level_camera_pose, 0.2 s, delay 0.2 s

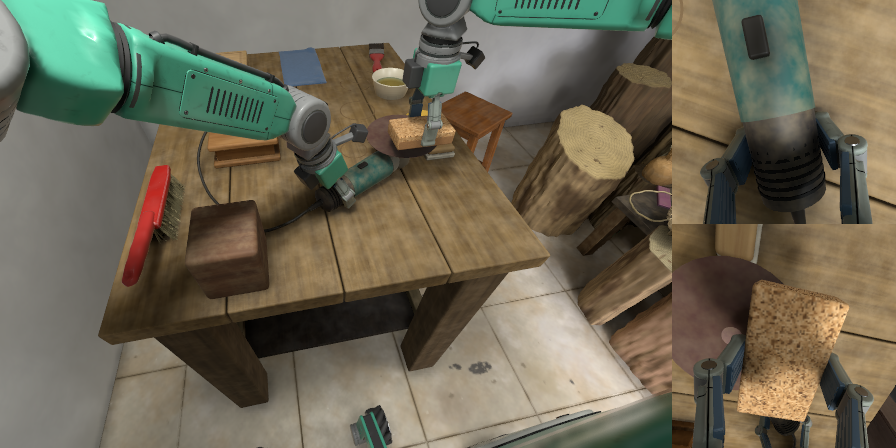R 160 343 520, 0 100 -1, 20 -1 -98, 60. L 5 447 454, 28 93 24, 66 0 -75, 49. Camera 467, 0 77 64, 100 0 0
R540586380500600499520499402060 L501612363528593524566500425049

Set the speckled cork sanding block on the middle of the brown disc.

R535591392500600500520500402051 L501612363528593524565500424039
